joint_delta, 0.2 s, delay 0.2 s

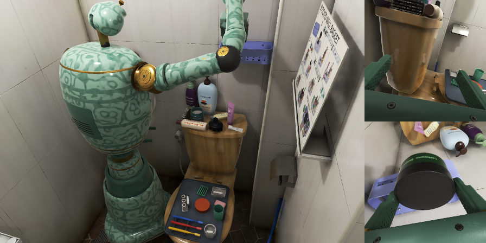R joints 149 69 -107 94 150 -123 54, 459 -413 823, 35 11 -93, -25 97 2, 87. L joints -13 4 -15 66 142 -70 55, 256 13 237, 46 -89 0, -89 -46 -1, 106. Torso joints 324. Base. Camera -608 -885 1228, 64 49 -60, 56 -83 -7

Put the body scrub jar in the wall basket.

R439382493369427555540490 L499500500501499501500500
